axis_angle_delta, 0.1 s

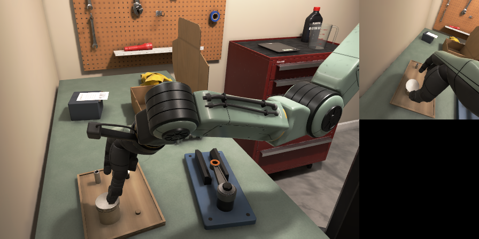R 807 45 111, 34 2 -94, 7 -100 0, 46, tips 20 11 149, 20 101 150, 8 53 90, -13 48 80. Base. Camera 778 496 490, -23 -85 -47, -97 25 1

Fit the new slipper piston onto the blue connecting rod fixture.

position: 0.1 0.0 -1.1; gripper: 4.6; thumb: 0.0 0.0 0.0; index: 0.0 0.0 0.0; middle: 0.0 0.0 0.0; ring: -0.1 0.0 0.0
base: 0.0 0.0 0.0
